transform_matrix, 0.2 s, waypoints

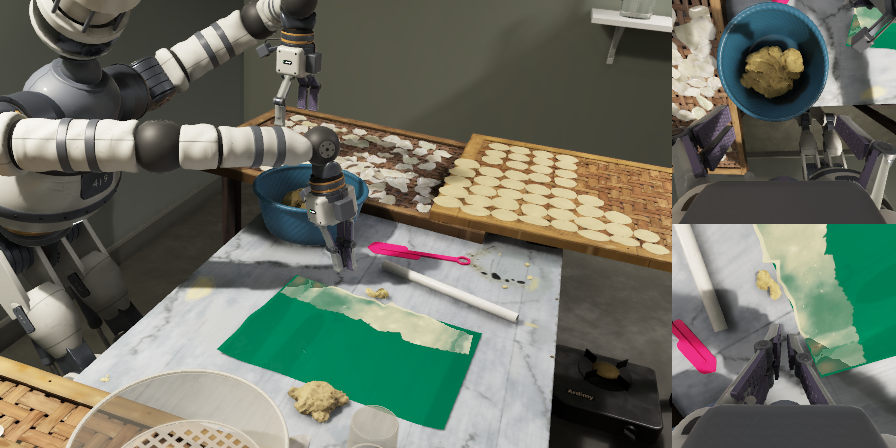R 586 69 767, 24 3 -97, -47 -87 -14, 8. L 402 227 974, 0 0 -100, 0 -100 0, 120. Camera 915 -886 1369, -30 83 -46, 92 37 7
right matrix: 0.848 -0.471 0.244 0.586 -0.491 -0.871 0.025 0.069 0.201 -0.141 -0.969 0.767; gripper: 0.008
left matrix: 1.000 0.000 0.000 0.402 0.000 -1.000 0.000 0.227 0.000 0.000 -1.000 0.974; gripper: 0.120

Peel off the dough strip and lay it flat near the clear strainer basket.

right matrix: 0.769 -0.601 0.217 0.579 -0.617 -0.787 0.006 0.061 0.167 -0.139 -0.976 0.773; gripper: 0.037
